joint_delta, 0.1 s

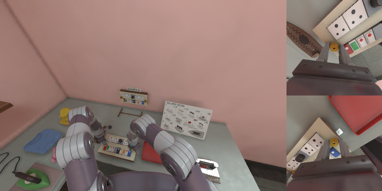R joints -43 47 37 77 0 19 -95, 358 85 67, 0 0 -100, -68 -74 -1, 33. L joints 25 45 38 79 0 16 96, 413 356 67, 1 0 -100, -86 -51 -1, 33. Torso joints 823. Base. Camera 28 5 910, 77 2 -64, 2 -100 0

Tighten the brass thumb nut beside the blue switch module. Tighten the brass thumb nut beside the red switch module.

R501501499500505501200500 L499496503502496495799500 B500500500
